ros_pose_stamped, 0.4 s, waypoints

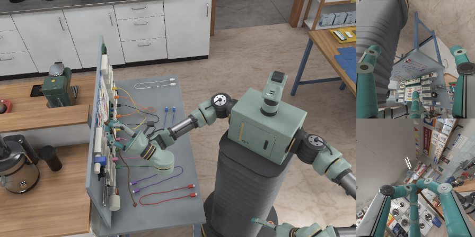R 542 -391 694, 19 -84 51, 12 -50 -86, 5, tips 0 -4 141, 13 3 144, -14 3 144. L 383 232 285, -2 -53 -85, 88 39 -27, 142, tips 0 82 147, 71 -41 147, -71 -41 147. Base. Camera 926 246 1491, -51 -43 -74, -61 79 -4
right_pose: {position: {x: 0.5424, y: -0.3911, z: 0.6940}, orientation: {x: -0.055, y: 0.492, z: -0.863, w: 0.099}}
right_gripper: {position: 0.0054}
right_thumb: {thumb_x: 0.0000, thumb_y: -0.0045, thumb_z: 0.1407}
right_index: {index_x: 0.0133, index_y: 0.0030, index_z: 0.1442}
right_middle: {middle_x: -0.0137, middle_y: 0.0028, middle_z: 0.1445}
left_pose: {position: {x: 0.3833, y: 0.2316, z: 0.2853}, orientation: {x: 0.496, y: 0.823, z: -0.243, w: 0.132}}
left_gripper: {position: 0.1421}
left_thumb: {thumb_x: 0.0000, thumb_y: 0.0820, thumb_z: 0.1466}
left_index: {index_x: 0.0711, index_y: -0.0410, index_z: 0.1465}
left_middle: {middle_x: -0.0711, middle_y: -0.0410, middle_z: 0.1465}
base: {forward: 0.0000, left: 0.0000, turn_left: 0.000}

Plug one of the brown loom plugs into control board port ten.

right_pose: {position: {x: 0.4868, y: -0.4182, z: 0.7229}, orientation: {x: -0.019, y: 0.526, z: -0.850, w: 0.032}}
right_gripper: {position: 0.0154}
right_thumb: {thumb_x: 0.0000, thumb_y: -0.0005, thumb_z: 0.1388}
right_index: {index_x: -0.0227, index_y: -0.0060, index_z: 0.1162}
right_middle: {middle_x: 0.0223, middle_y: -0.0062, middle_z: 0.1165}
left_pose: {position: {x: 0.3831, y: 0.2315, z: 0.2854}, orientation: {x: 0.496, y: 0.824, z: -0.242, w: 0.131}}
base: {forward: 0.0001, left: 0.0001, turn_left: 0.000}
